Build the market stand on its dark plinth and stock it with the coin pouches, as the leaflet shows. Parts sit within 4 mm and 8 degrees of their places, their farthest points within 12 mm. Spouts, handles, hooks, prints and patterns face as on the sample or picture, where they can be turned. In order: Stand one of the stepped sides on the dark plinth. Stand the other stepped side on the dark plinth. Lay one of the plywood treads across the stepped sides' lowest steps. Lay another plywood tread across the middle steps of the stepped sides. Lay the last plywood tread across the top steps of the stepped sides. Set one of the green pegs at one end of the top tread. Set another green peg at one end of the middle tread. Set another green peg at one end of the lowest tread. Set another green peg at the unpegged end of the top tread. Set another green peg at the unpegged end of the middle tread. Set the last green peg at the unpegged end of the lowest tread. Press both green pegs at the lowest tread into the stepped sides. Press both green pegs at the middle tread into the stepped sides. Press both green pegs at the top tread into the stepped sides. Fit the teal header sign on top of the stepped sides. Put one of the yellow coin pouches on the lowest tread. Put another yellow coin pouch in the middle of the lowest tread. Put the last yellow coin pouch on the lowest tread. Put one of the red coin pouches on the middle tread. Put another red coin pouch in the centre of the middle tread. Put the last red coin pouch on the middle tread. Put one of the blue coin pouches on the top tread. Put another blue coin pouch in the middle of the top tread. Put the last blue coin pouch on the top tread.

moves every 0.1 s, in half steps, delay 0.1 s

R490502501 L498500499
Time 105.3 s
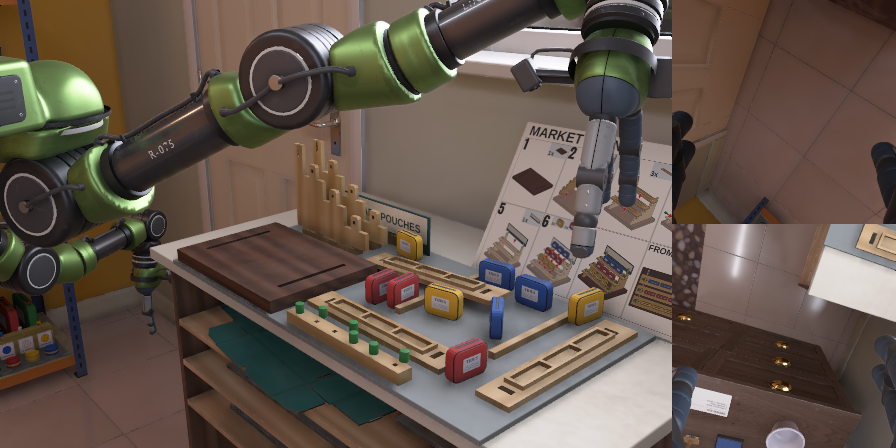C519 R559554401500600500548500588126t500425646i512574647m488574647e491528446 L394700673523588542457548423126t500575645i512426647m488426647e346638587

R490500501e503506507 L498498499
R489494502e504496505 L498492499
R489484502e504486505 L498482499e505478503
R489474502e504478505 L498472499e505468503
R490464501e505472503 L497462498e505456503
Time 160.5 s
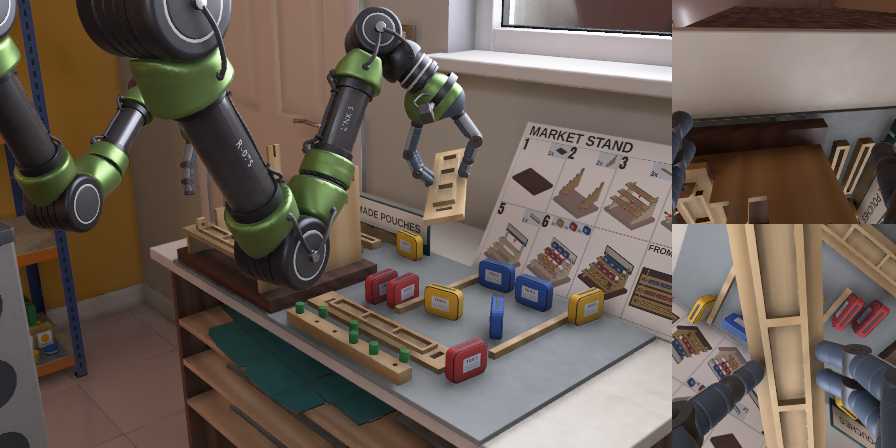C519 R540578534521598504403520513037t500477645i512531647m488531647e480592487 L439607634529595490580482557126t500575645i512426647m488426647e383595556

R346494600498450506500
R344500596497452508500
R343506593496452509500
R341514592496452509500
R341522589493452510500
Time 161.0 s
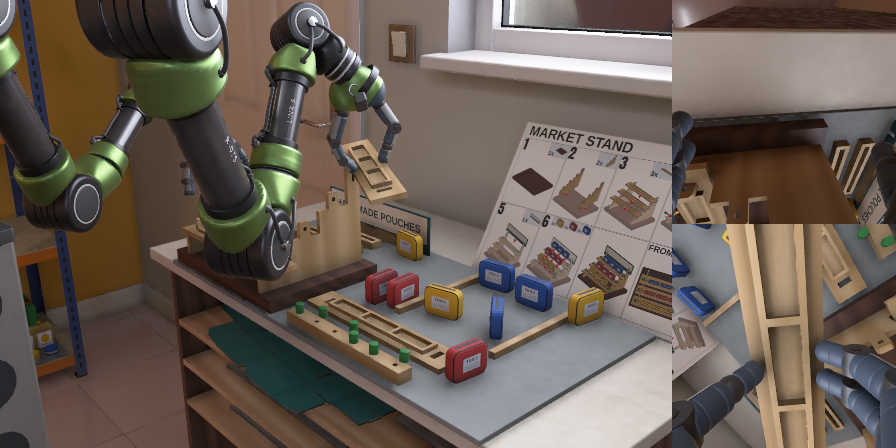C519 R509578554515599507403516480037t500477645i512531647m488531647e468592493 L439607634529595490580482557126t500575645i512426647m488426647e383595556

R342532587492452512500
R345542587491454513500
R351552588490454515500
R361566588488458514500
R376576583488462514500
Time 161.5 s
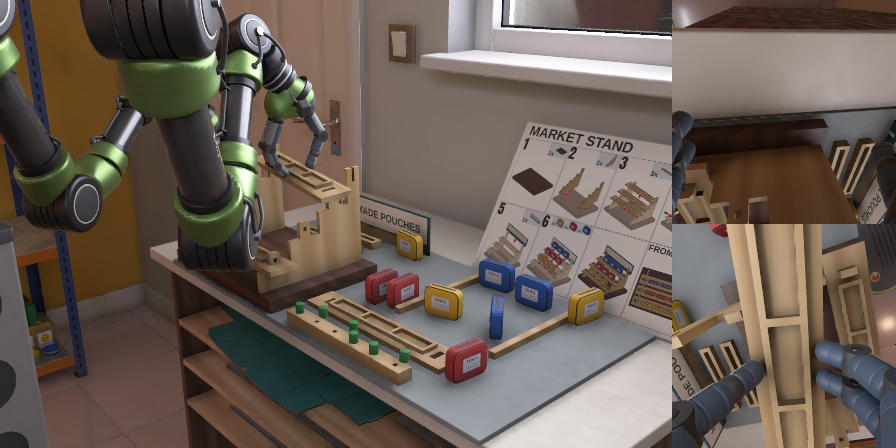C519 R479587572505600503414506450037t500477645i512531647m488531647e458591497 L439607634529595490580482557126t500575645i512426647m488426647e383595556

R407574561492470512500
R443566536494478508500
R471544515498488506500
hold
hold
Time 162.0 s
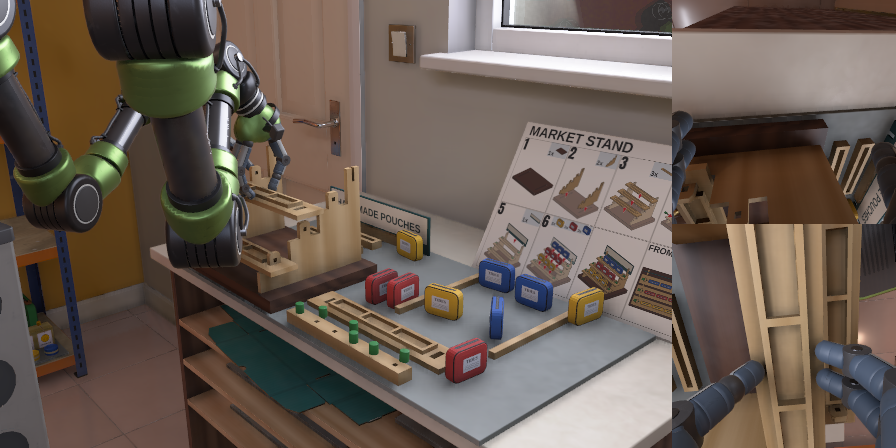C519 R467598580500600499422499438037t500477645i512531647m488531647e455591497 L439607634529595490580482557126t500575645i512426647m488426647e383595556

hold
hold
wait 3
R503498495
hold
hold
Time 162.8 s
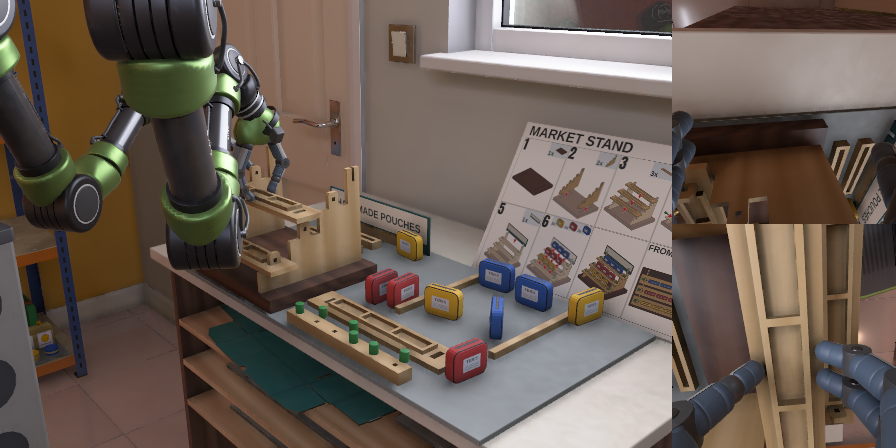C519 R467599580499600500422499438037t500477645i512531647m488531647e455591497 L439607634529595490580482557126t500575645i512426647m488426647e383595556

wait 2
R502500497
R504502498
R507506500499500502500
R509508501
R507510500
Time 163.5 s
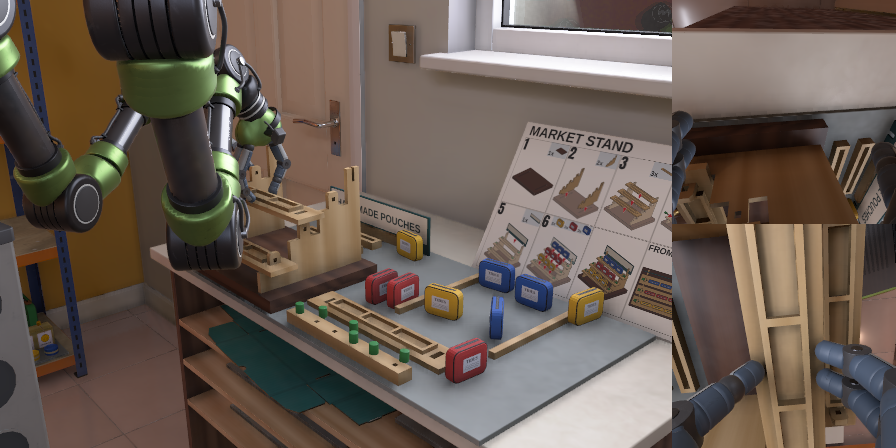C519 R468600580499600499422499438037t500477645i512531647m488531647e455591497 L439607634529595490580482557126t500575645i512426647m488426647e383595556

R504510501
R500508500502498501500
R497504501
R496502502
R495502504500500500500
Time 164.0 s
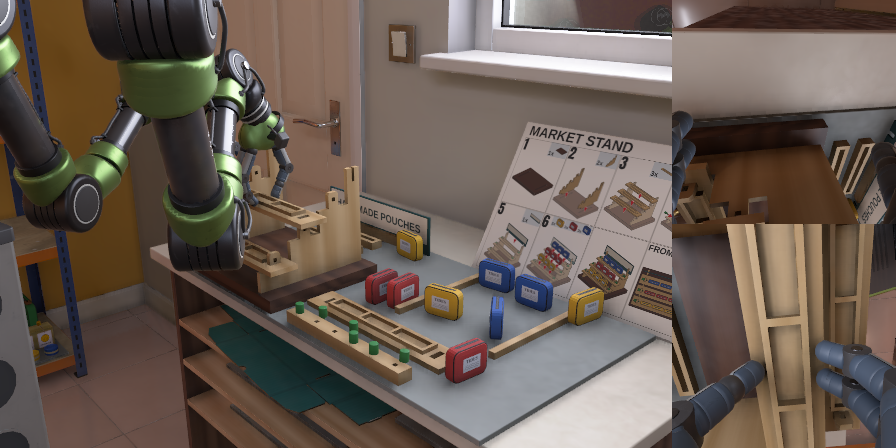C519 R468601581498600499422498438037t500477645i512531647m488531647e456591496 L439607634529595490580482557126t500575645i512426647m488426647e383595556

R494502506
R494502506
R494502506
R493502503
R497500501
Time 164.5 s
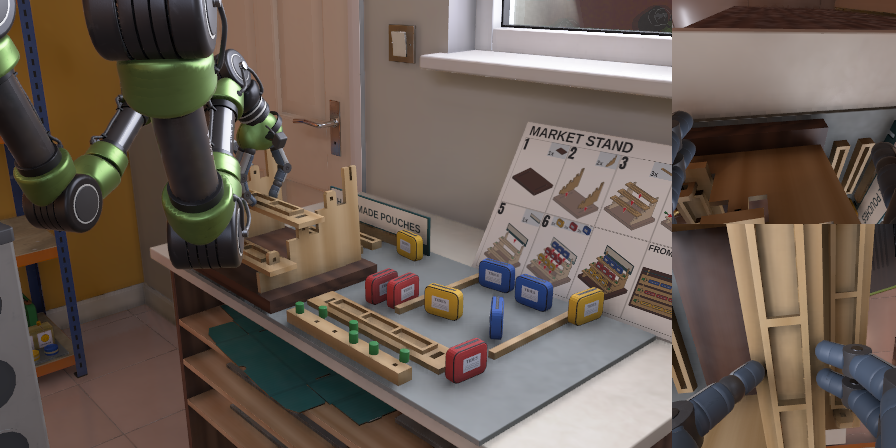C519 R467602582499600499422498438037t500477645i512531647m488531647e455590497 L439607634529595490580482557126t500575645i512426647m488426647e383595556

R498502499
R501506496
R503508492
R504510491
R507508490
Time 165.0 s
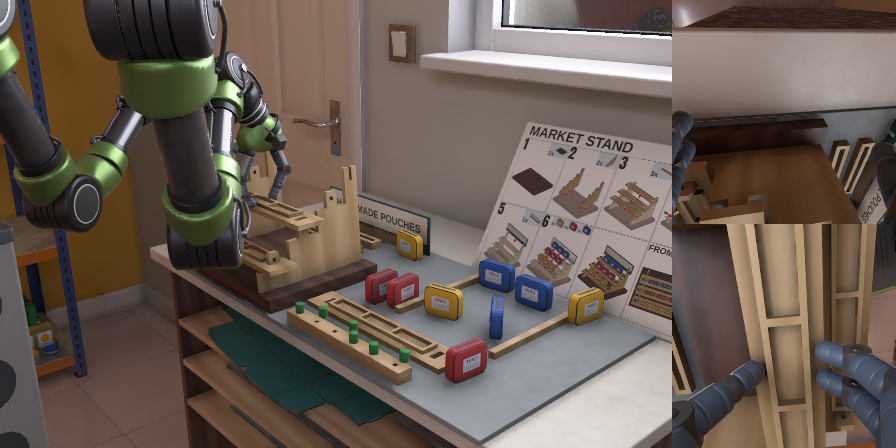C519 R467603582498600499422498438037t500477645i512531647m488531647e455591496 L439607634529595490580482557126t500575645i512426647m488426647e383595556

R508510488
R507510490
R507512490
R503512492
R502514494
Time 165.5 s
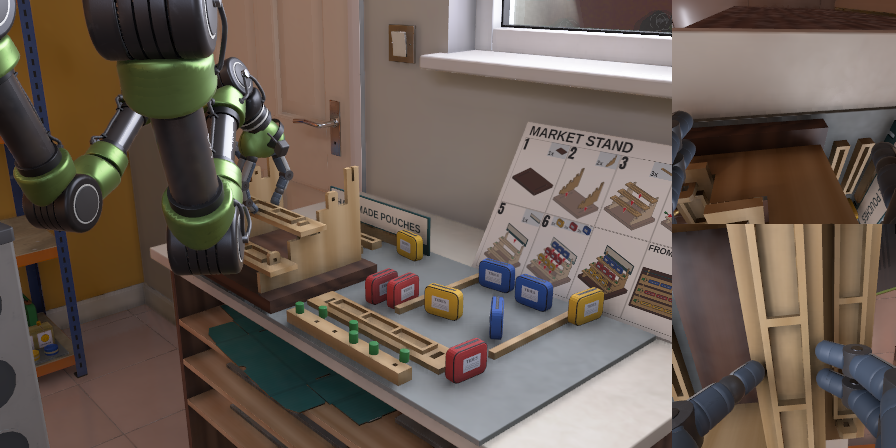C519 R468605580498600499422498438037t500477645i512531647m488531647e456592494 L439607634529595490580482557126t500575645i512426647m488426647e383595556

R501514496
R501514496
R502512497
hold
hold
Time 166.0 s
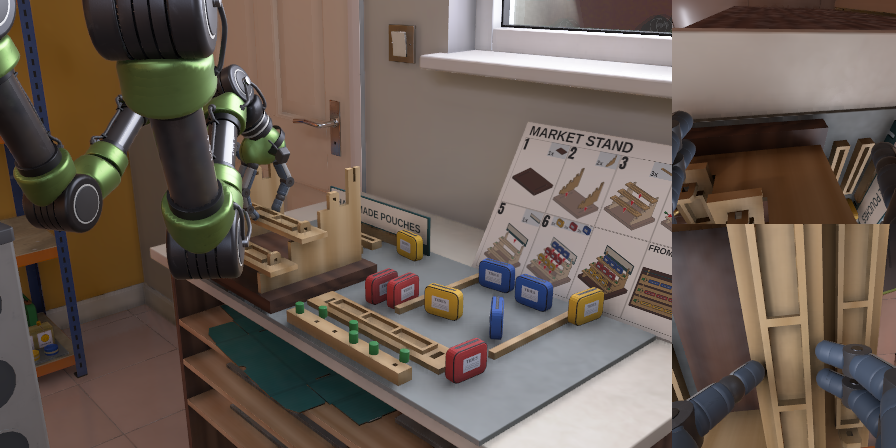C519 R468608580498600499422498438037t500477645i512531647m488531647e456593493 L439607634529595490580482557126t500575645i512426647m488426647e383595556

hold
R499498497
R499496497t500514495i500487497m500487497
Rt500502499i500494499m500494499
Rt500493501i500498500m500498500
Rt500491501i500499500m500499500
Rt500491501
Rt500494500
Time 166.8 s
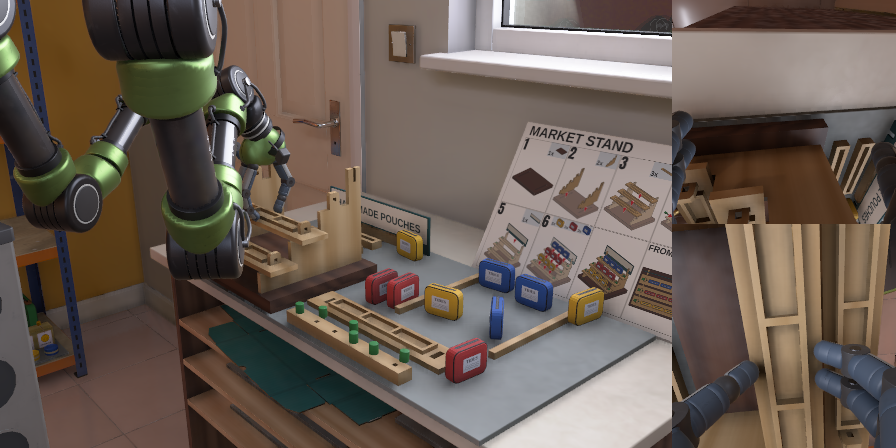C519 R468608580498600499422498438044t500469646i512530647m488530647e456593493 L439607634529595490580482557126t500575645i512426647m488426647e383595556

Rt500499500
R501496498
R501478496
R502456489
R514438461
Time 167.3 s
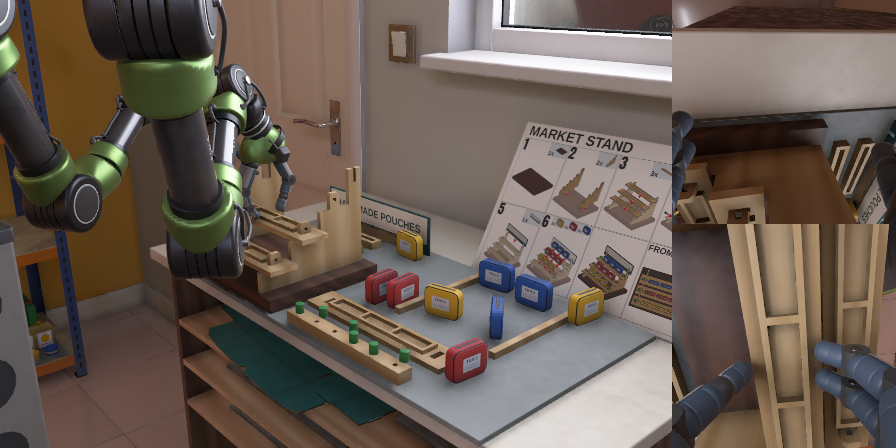C519 R468607580498600499422498438045t500468646i512531647m488531647e456593493 L439607634529595490580482557126t500575645i512426647m488426647e383595556

R531432424
R552446388
R570466364
R584492354
R593514355500500500500
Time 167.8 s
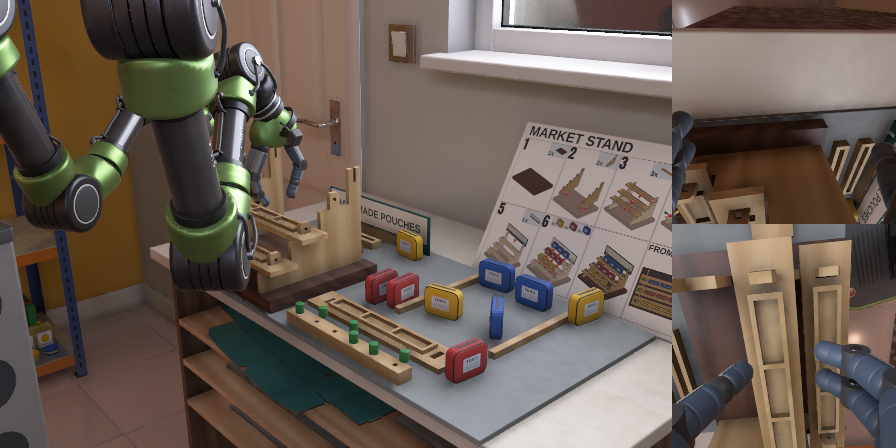C519 R476597563498600500422499438045t500468646i512530647m488531647e458595488 L439607634529595490580482557126t500575645i512426647m488426647e383595556

R599534361
R601550368
R603562376499500497500
R603570381
R600578389501500496500
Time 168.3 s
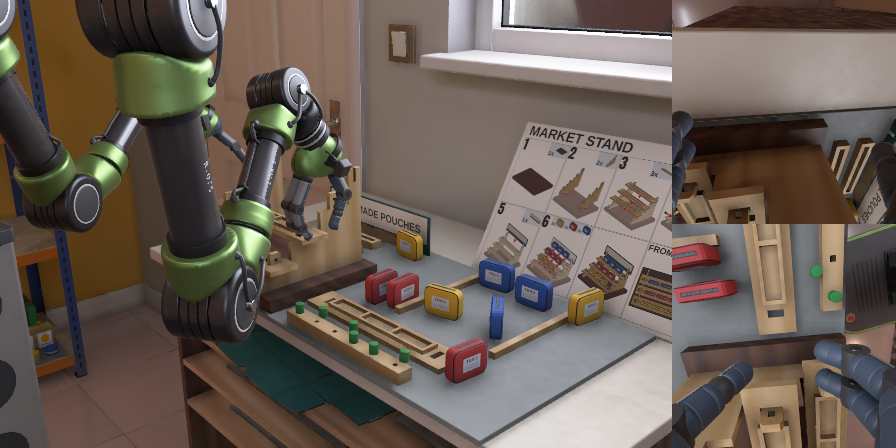C519 R498606535499600500422499437045t500468646i512530647m488531647e460603460 L439607634529595490580482557126t500575645i512426647m488426647e383595556

R593582399
R571578422
R547568447
R524546470
R512524486499500497500
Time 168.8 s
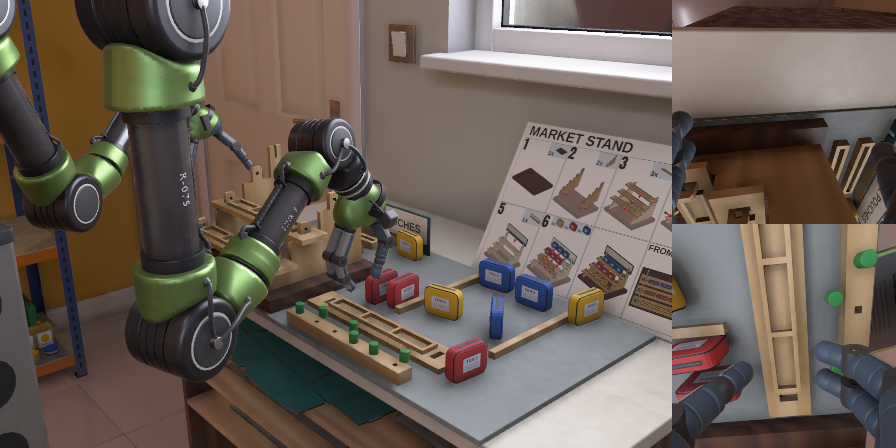C519 R511620521500600500422500437045t500468646i512530647m488531647e454604446 L439607634529595490580482557126t500575645i512426647m488426647e383595556

R503508495
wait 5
R498500499
hold
hold
R497514498
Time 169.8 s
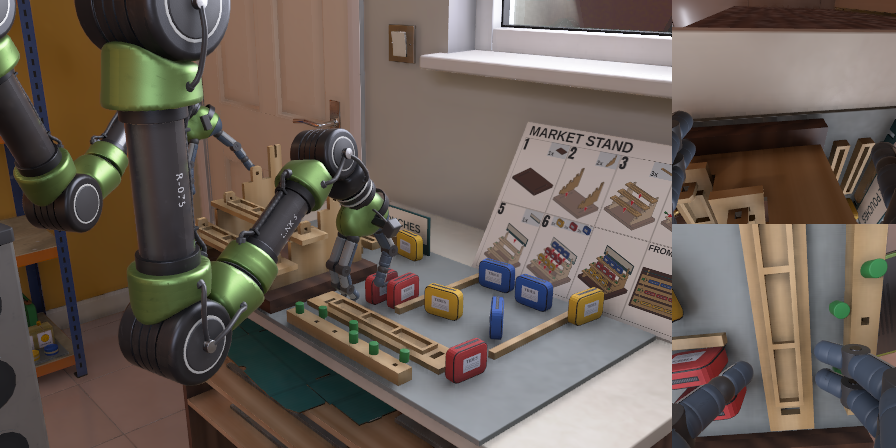C519 R512622521501600500422500437045t500468646i512530647m488531647e453604446 L439607634529595490580482557126t500575645i512426647m488426647e383595556

R496532499502500501500
R496546499
R497552498
R499552497
R499550497
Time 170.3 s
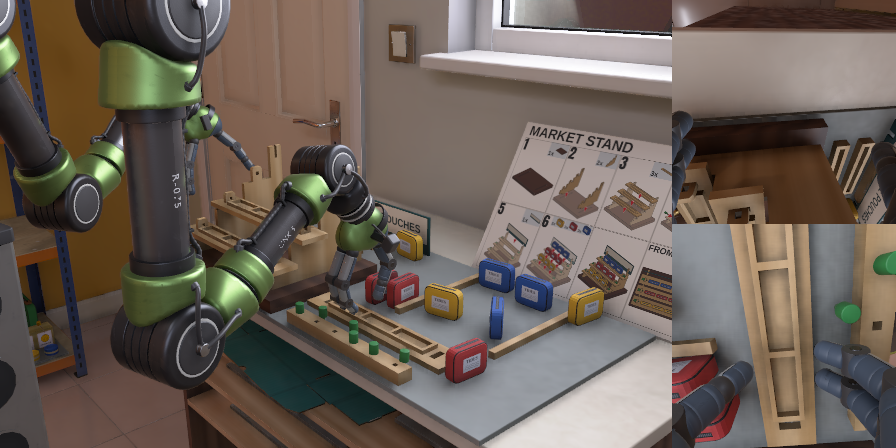C519 R511630521500600500422500437045t500468646i512530647m488531647e451603443 L439607634529595490580482557126t500575645i512426647m488426647e383595556

R499536497
hold
hold
R498504499
hold
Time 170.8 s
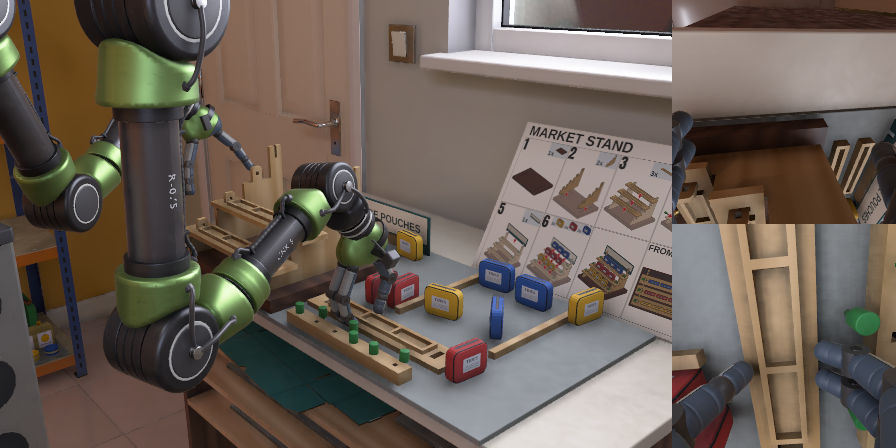C519 R511634521500600501422501437045t500468646i512530647m488530647e450603441 L439607634529595490580482557126t500575645i512426647m488426647e383595556

hold
Rt500505500
hold
Rt500505500
Rt500506500
hold
Rt500506500m500499500
Rt500506500
Rt500506500
Rt500506500
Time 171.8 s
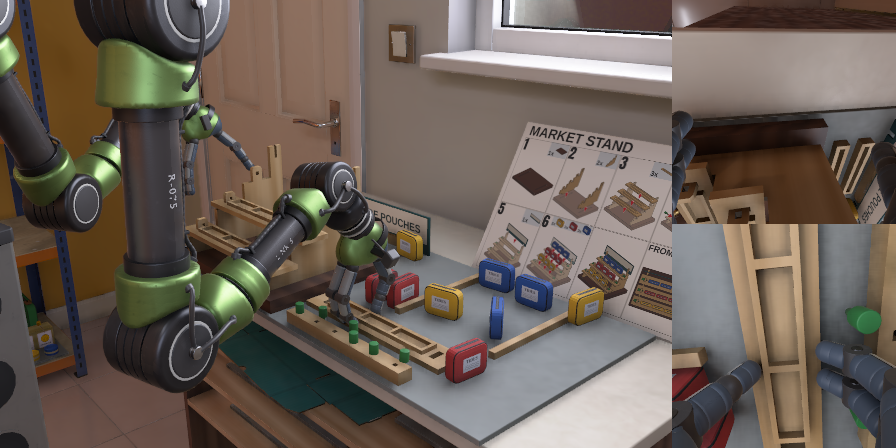C519 R512633521501600501422501437039t500475646i512531647m488531647e450603441 L439607634529595490580482557126t500575645i512426647m488426647e383595556

Rt500505498i500497499m500496499
Rt500512495i500491498m500491498
Rt500519493i500485497m500485497
Rt500521492i500485497m500485497
R498506496500500500500
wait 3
R499486497
R499464497
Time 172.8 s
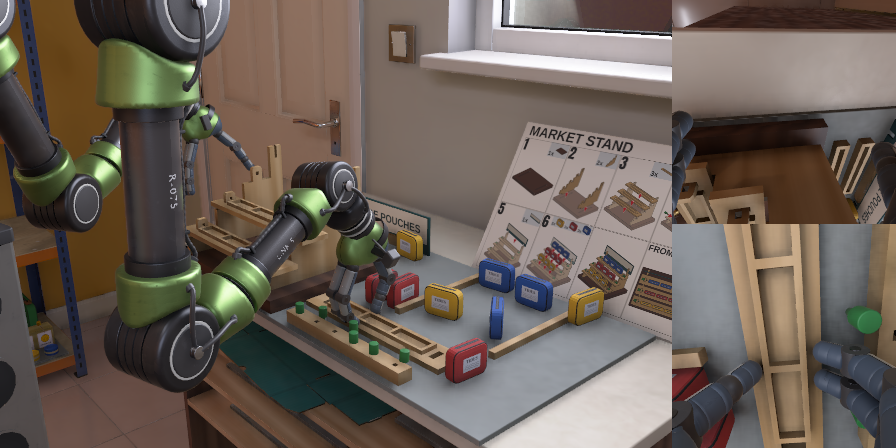C519 R512634521500600501422501437037t500475645i512530646m488530646e451603442 L439607634529595490580482557126t500575645i512426647m488426647e383595556

R493428486
R478398476497498498500
R442378469492492497500
R407372474488488497500
R381380513488488497500
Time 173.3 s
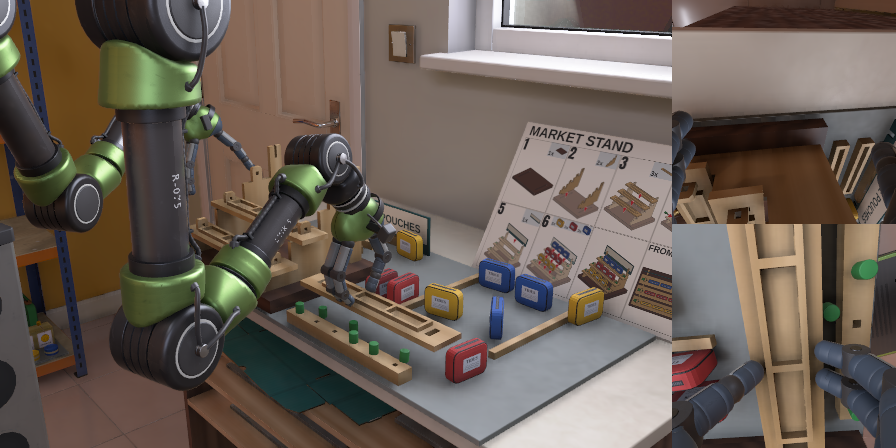C519 R507618518501600499423500436037t500476645i512531647m488531647e452603443 L439607634529595490580482557126t500575645i512426647m488426647e383595556

R373394558489490498500
R381412604
R395426634
R412436652
R425442664502502501500
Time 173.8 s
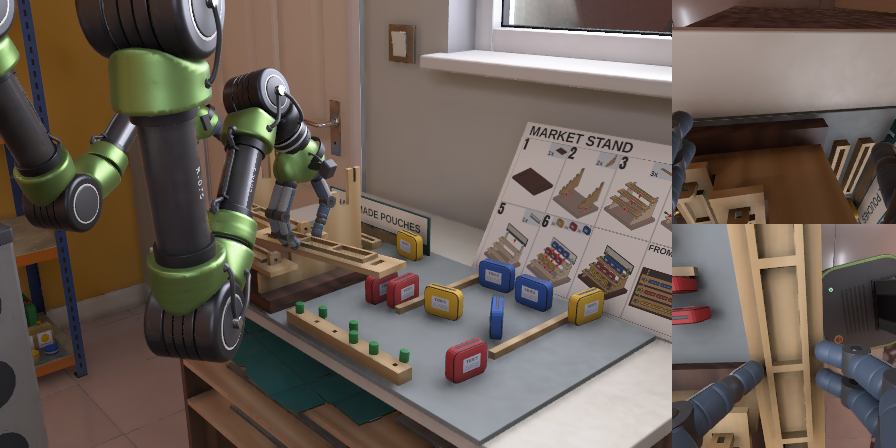C519 R485600533503600493427498432037t500476645i512531647m488531647e459602466 L439607634529595490580482557126t500575645i512426647m488426647e383595556

R439446668503504502500
R450450671505504503500
R462454674506506502500
R472460678508506503500
R483466678509508504500
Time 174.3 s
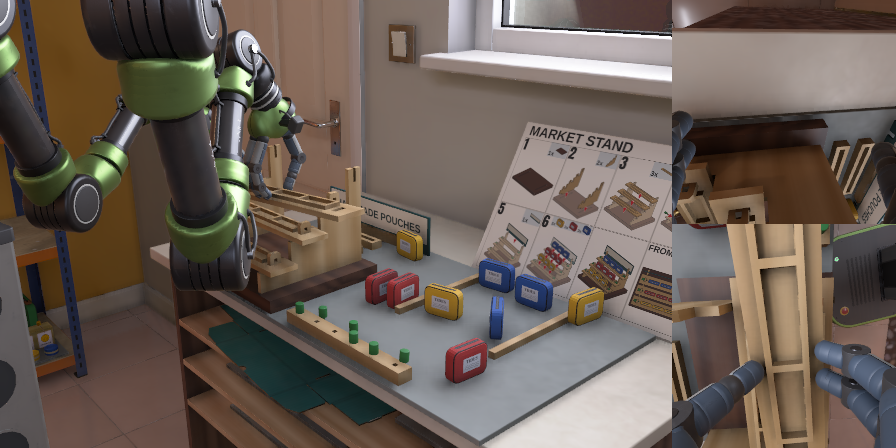C519 R475590566502600495425498434037t500476645i512531647m488531647e457591497 L439607634529595490580482557126t500575645i512426647m488426647e383595556

R490474671509506504500
R499492636509506504500
R504508596
R505514551
R505510522504502501500
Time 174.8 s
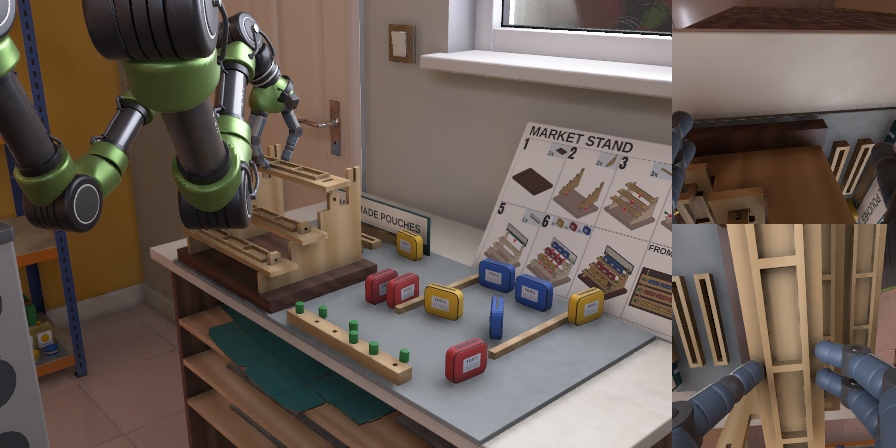C519 R473588595500600499422499437037t500476645i512531647m488531647e458579513 L439607634529595490580482557126t500575645i512426647m488426647e383595556

hold
hold
R501500498
hold
hold
hold
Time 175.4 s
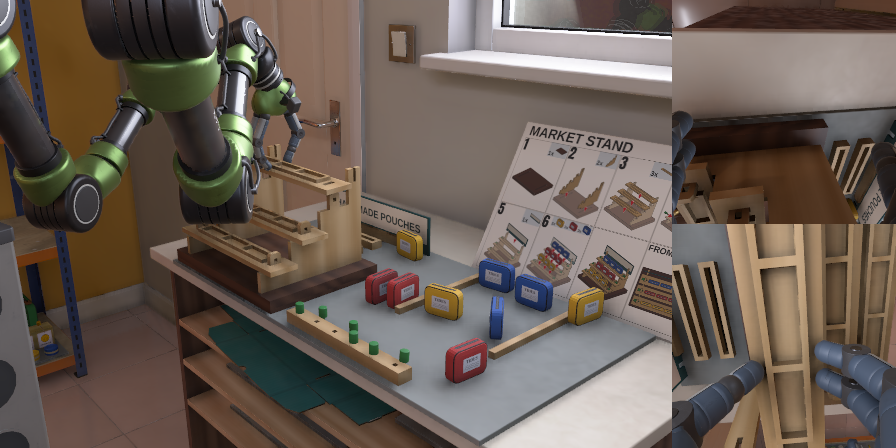C519 R474589597500600500422500438037t500476645i512531647m488531647e458579513 L439607634529595490580482557126t500575645i512426647m488426647e383595556

hold
R502498494
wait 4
R501500498
R504502501497500501500
R507506504
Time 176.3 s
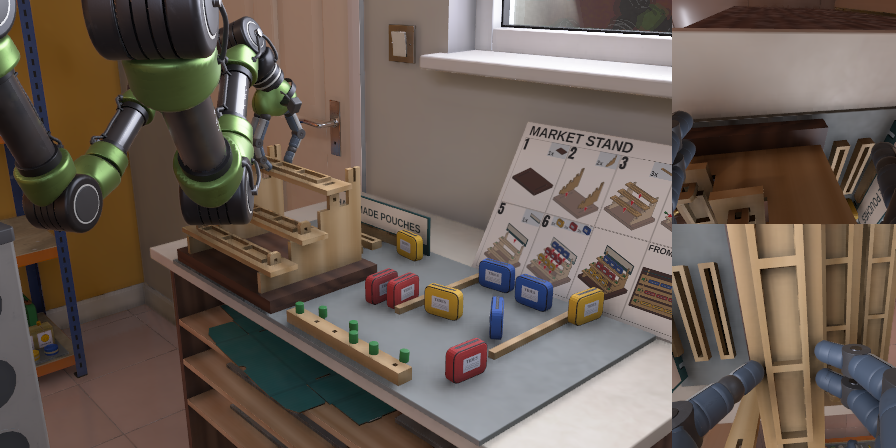C519 R474589597500600500422500438037t500476645i512531647m488531647e458579512 L439607634529595490580482557126t500575645i512426647m488426647e383595556

R508506506496500502500
R507508504
R504508501
R504508498
R504506493
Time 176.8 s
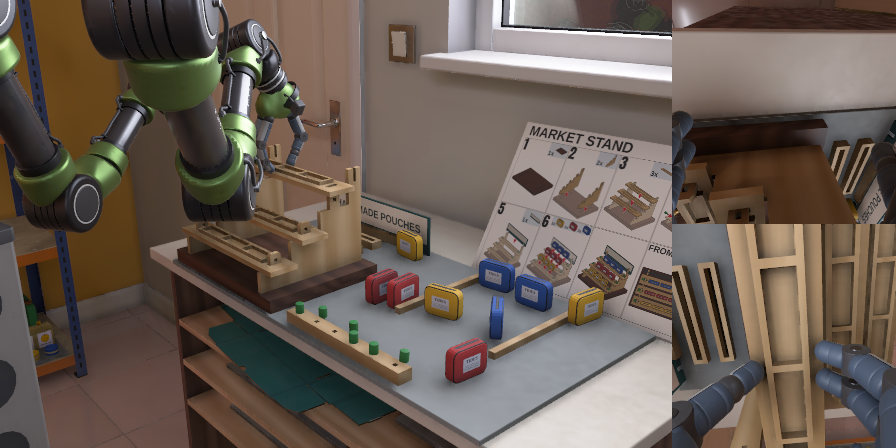C519 R475591598499600498422498438037t500476645i512531647m488531647e459579513 L439607634529595490580482557126t500575645i512426647m488426647e383595556

R506502492
R506502492
R506502492
R506500492
R505498489
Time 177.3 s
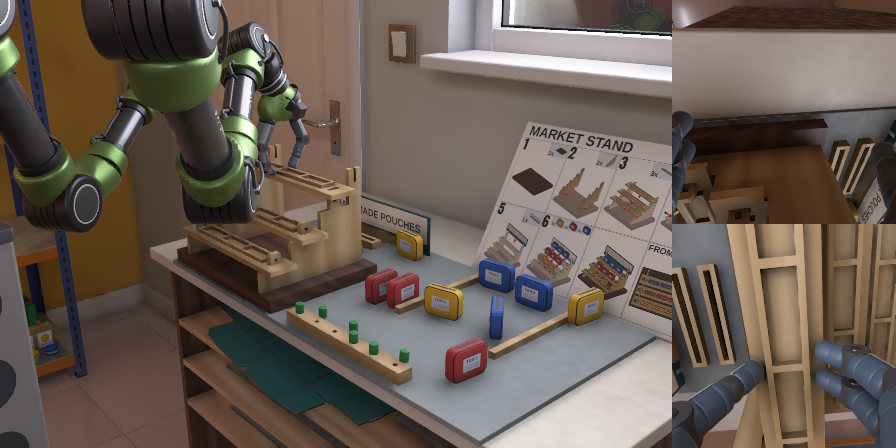C519 R476592597499600498422498438037t500476645i512531647m488531647e459579512 L439607634529595490580482557126t500575645i512426647m488426647e383595556

R506498487
R506498487
R507498490
R507498490
R507498490
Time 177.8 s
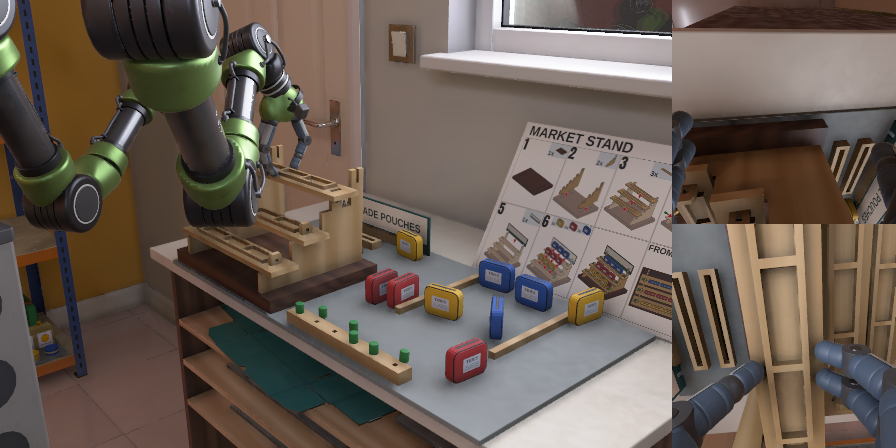C519 R477592596499600498422498438037t500476645i512531647m488531647e459580512 L439607634529595490580482557126t500575645i512426647m488426647e383595556

R506500492
R503502492
R501504496
R498506499
R496508502
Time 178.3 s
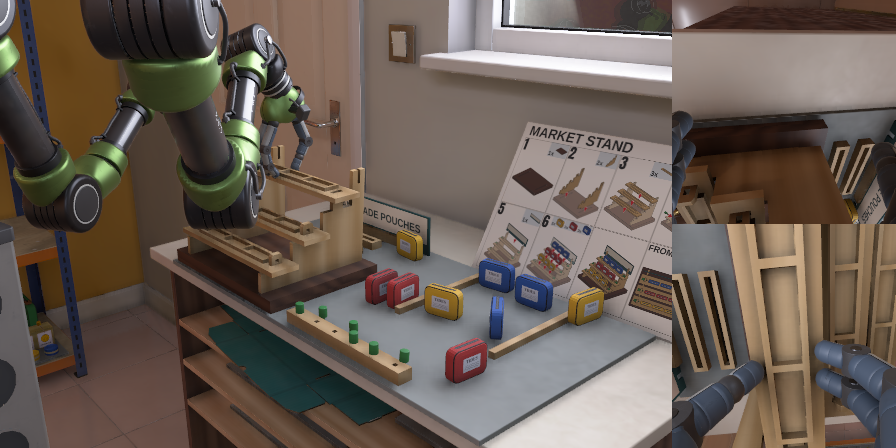C519 R477592596498600499422498438037t500476645i512531647m488531647e460581511 L439607634529595490580482557126t500575645i512426647m488426647e383595556

R494508506
R493508507
R493508507
R494510506
R495510504
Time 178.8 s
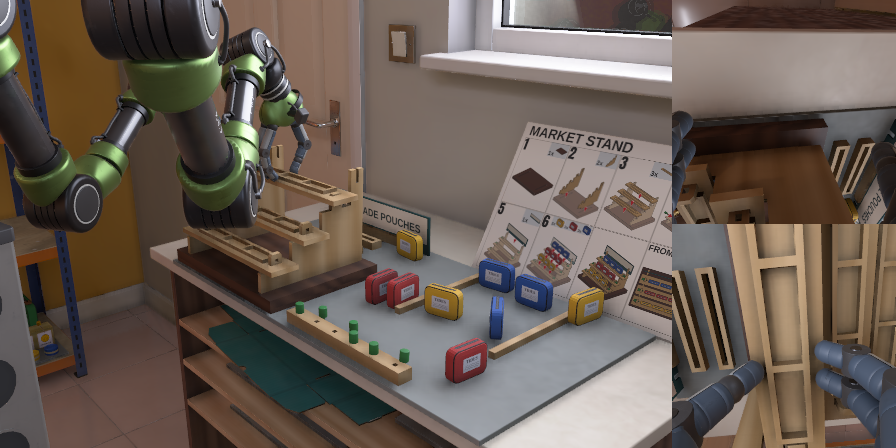C519 R476595597499600498422498438037t500476645i512531647m488531647e459580511 L439607634529595490580482557126t500575645i512426647m488426647e383595556

R496512502
R497512501
R498514499
R499514497
R499512497
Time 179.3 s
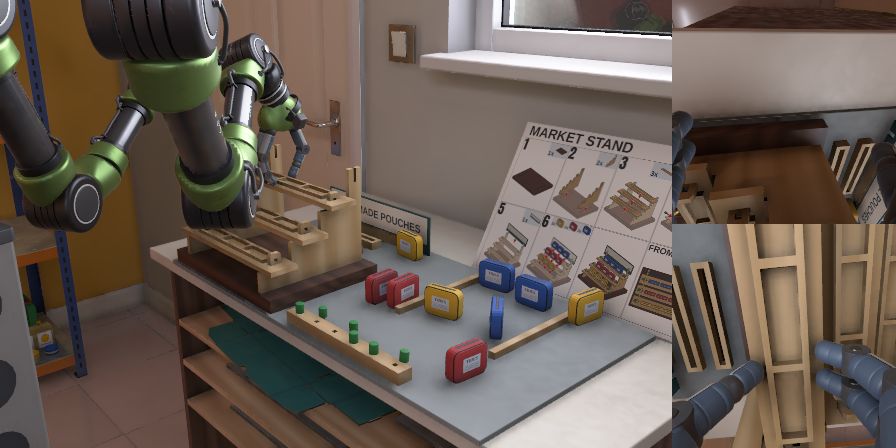C519 R475597598499600498422498438037t500476645i512531647m488531647e459581511 L439607634529595490580482557126t500575645i512426647m488426647e383595556

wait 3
Rt500517494i500485496m500485496
R501498496t500508497i500490498m500490498
Rt500497500i500497499m500497499
Rt500492501i500499500m500499500
Rt500491501
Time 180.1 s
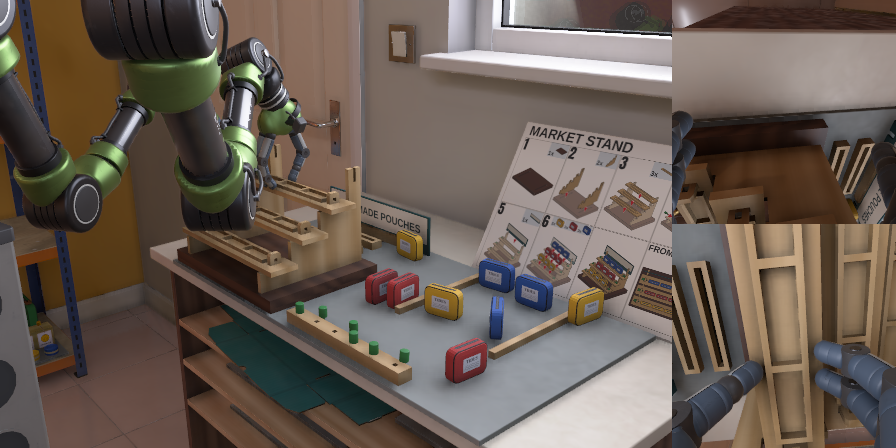C519 R475599598499600498422498438038t500475645i512530647m488530647e459581510 L439607634529595490580482557126t500575645i512426647m488426647e383595556

Rt500491501
R501498498
Rt500499500
R501494498t500501500m500500499 Lt500496500i500504500m500504500
R500480500502500501500t500502500 Lt500488500i500512500m500512500
